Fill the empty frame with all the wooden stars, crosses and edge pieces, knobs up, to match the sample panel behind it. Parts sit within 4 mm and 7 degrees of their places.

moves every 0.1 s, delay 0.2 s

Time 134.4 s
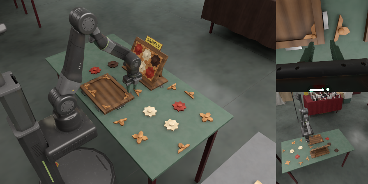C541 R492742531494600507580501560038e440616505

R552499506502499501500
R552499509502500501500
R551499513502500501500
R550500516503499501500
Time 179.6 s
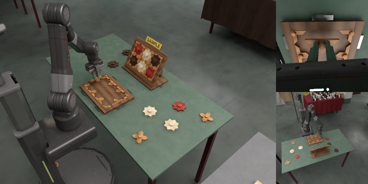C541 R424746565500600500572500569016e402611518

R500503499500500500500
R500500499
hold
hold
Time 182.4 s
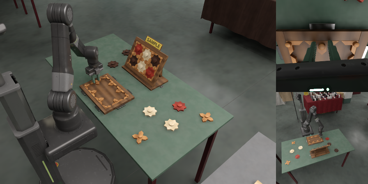C541 R423750567500600500572500569028e402614524

R517484537500502500500
R521491546
R522496548500502500500
R522499548500502500500
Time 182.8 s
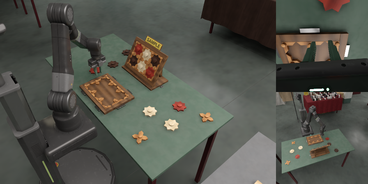C541 R431744584500600500574501567050e405615526

R522500548501502500500
R522500548501502500500
R522500548501502499500
R521503545500502499500
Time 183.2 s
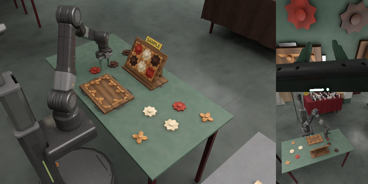C541 R440744606499600500576501565050e410624540

R518506540500502500500
R512509527
R507510514
R503506505
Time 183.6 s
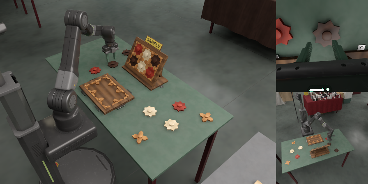C541 R446747620500600499578501563050e414636551

hold
hold
hold
hold
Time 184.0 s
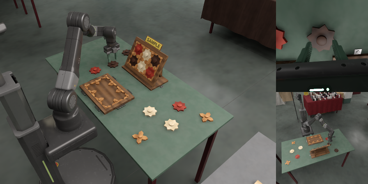C541 R447748622500600499578501563050e415637553

hold
R499499498
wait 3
R500505499
R499512499
R499514499
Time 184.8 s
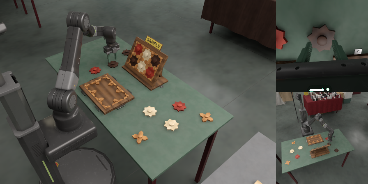C541 R447749622500600500578500563050e415638553

R500511499
R500507498
R500504498
hold
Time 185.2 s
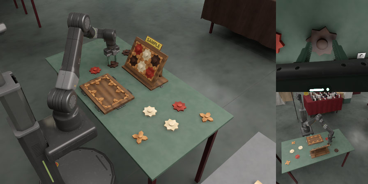C541 R447755622500600499578501563050e415640555

R500500499
R500499499501501500460
R500499499501501500460
R500499499500500500460
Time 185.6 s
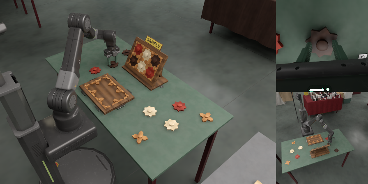C541 R447755622500600500578500563050e415640555

R500499499500500500460
hold
hold
hold
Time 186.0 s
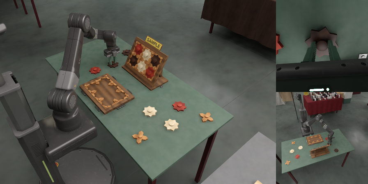C541 R447755622500600500578500562028e415640555

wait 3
R499487499
R498475496500499500500
R494468485500498499500
R489469472499497498500
R485476461499496498500
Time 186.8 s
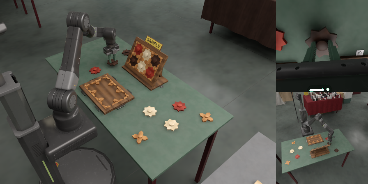C541 R445745618501600500577499564028e414634551

R482486454499495498500
R481494451499494498500
R480498450499495498500
R480499450499495498500
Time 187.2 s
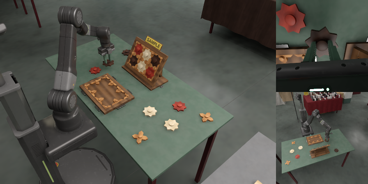C541 R439740601504600499572498569028e408622536

R480499451499495498500
R481499451499495498500
R481499450499494498500
R481500450499494497500
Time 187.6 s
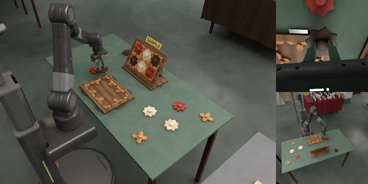C541 R430740579507600499567496574028e403613523

R481503452499495497500
R482508456499495498500
R485512462499496499500
R491515476
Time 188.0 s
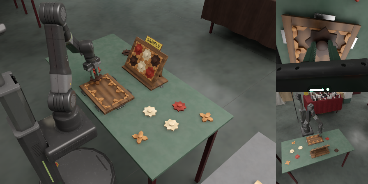C541 R422743557512599499559494580028e398608510

R496516490500499500500
R499510498
R500503499
hold
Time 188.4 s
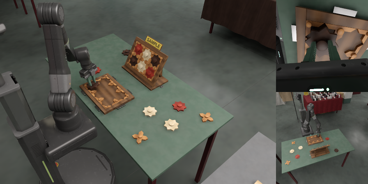C541 R420748552512599499558494581028e397609513

hold
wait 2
R501500500
R501500501
hold
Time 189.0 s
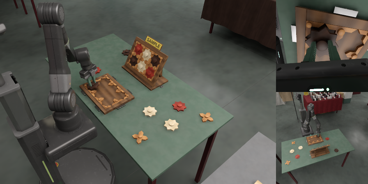C541 R420748552512599499558494581028e397609513

hold
hold
R500502499
R499504500
R499505500
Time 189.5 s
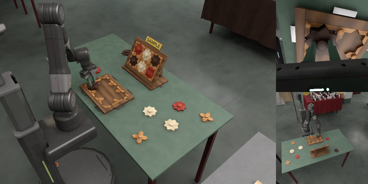C541 R420748553512599499558494581028e397609513

R499505500
R498503499
R498502499
R499501500500500502500
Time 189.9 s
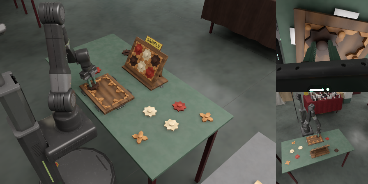C541 R419750553512599498558494581028e397610516

R500501500501500505500
R500501500501500506500
R500502500501500506500
R500503500501500505500
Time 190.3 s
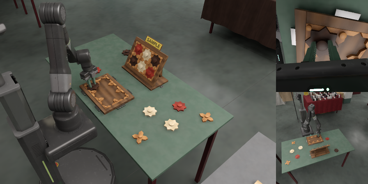C541 R419751553505600499558498581028e398610516

R501504500501500504500
R501504500501500503500
R500504500500500501512
hold
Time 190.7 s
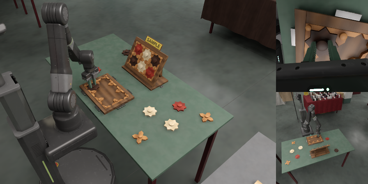C541 R419753553500600500558500581028e400611518

hold
hold
hold
hold
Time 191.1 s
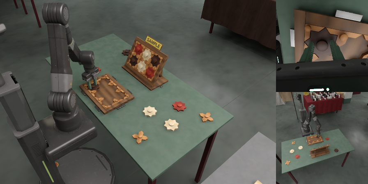C541 R419753553500600500558500581040e400611519

R500488502500501500500
R500477508500503500510
R499478525500507500500
R497485542500510500500
R497492551500513500500
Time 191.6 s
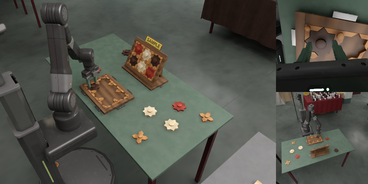C541 R419747556500600500561500579050e399609514

R497497554500514500500
R497500554500514500500
R497501553501514500500
R497502550501513500500
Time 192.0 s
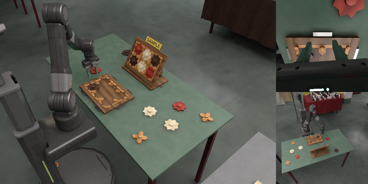C541 R417744579500600499575500566050e399615526

R497504545501511500500
R498508531501508500500
R499510517501505501500
R500506506
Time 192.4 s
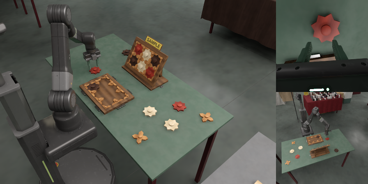C541 R416746600501600500586500551050e398622538

hold
hold
hold
hold
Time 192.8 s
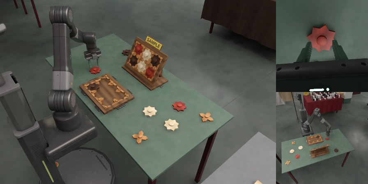C541 R416748603500600500588500548050e398624540

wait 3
R499506499
R499512499
R500514499
R500511499
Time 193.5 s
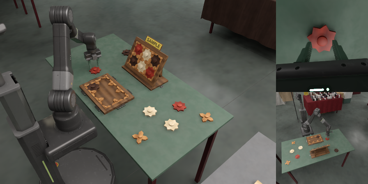C541 R415751603500600500587500548050e398625542

R500507499
R500505499
hold
hold
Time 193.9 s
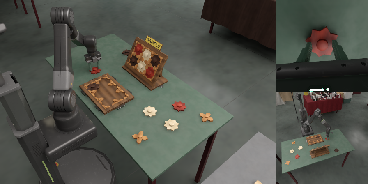C541 R415755603500600500587500548050e398627544

R500499499500500500460
R500499499500500500460
R500499499500500500460
hold
R500499499500500500467
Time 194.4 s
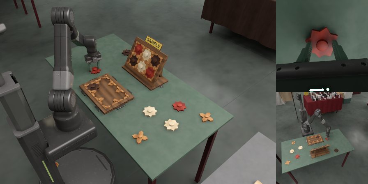C541 R415755603500600500587500548033e398627544

hold
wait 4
R500487499
R502475496500501499500
R509471484499504499500
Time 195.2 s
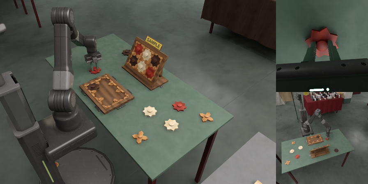C541 R415755603500600500587500548028e398626543

R516474471497507500500
R522481461496509500500
R526490456496510500500
R527497454495510500500
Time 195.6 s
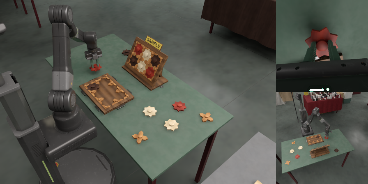C541 R420743594500600497591501542028e401618532

R526500454495510500500
R524504457496510499500
R521508463496509499500
R514512476497506500500
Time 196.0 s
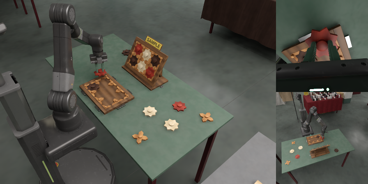C541 R432743575499600491596503527028e407614525

R506514489
R502509496
hold
hold
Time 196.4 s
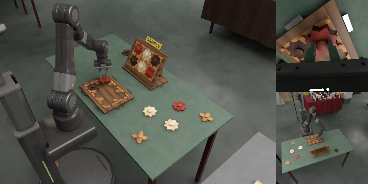C541 R437748567499599488598504520028e410616526

hold
R499502500
R499504500
R499505500
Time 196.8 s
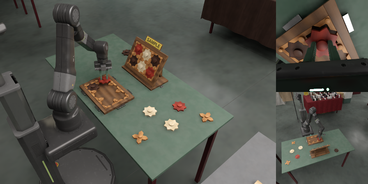C541 R437749567499599488598504520028e410616527

R499504500
R500503501
R501502502501500500500
R501501501505500499500
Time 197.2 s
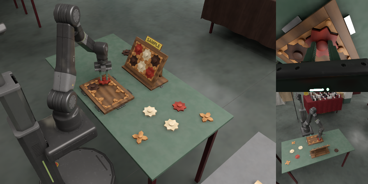C541 R437751567499599488598504520028e410617528

R500502499509500499500
R499503499508500499500
R500504499506500499500
R500504499
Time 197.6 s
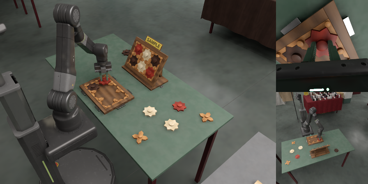C541 R437752567500600497598501521028e410616527

R500503499501500500512
hold
R500500499
hold
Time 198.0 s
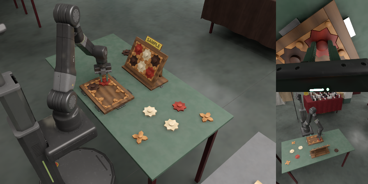C541 R437753567500600500598500521040e410616527

hold
hold
R500488501
R500477506500501500510
R502475520502502500500
